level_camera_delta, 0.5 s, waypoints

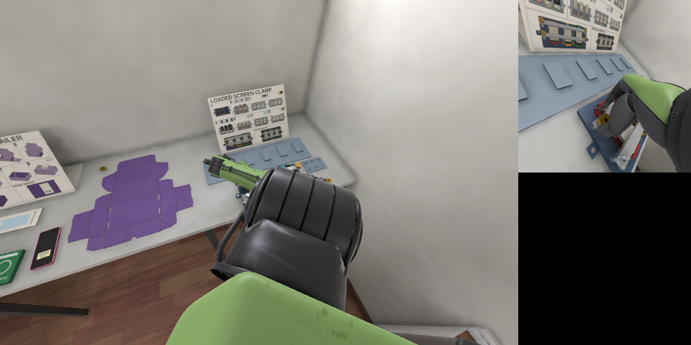R -90 747 541, 0 100 0, 66 0 76, 25, tips 8 16 125, 15 69 125, 6 44 74, -10 41 66. Base. Head -68 53. Camera 816, 0 79 61, 100 0 0

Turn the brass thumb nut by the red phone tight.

R482500475498500503492t508509500i500501500m500500500r500500500 B500500500 E501500
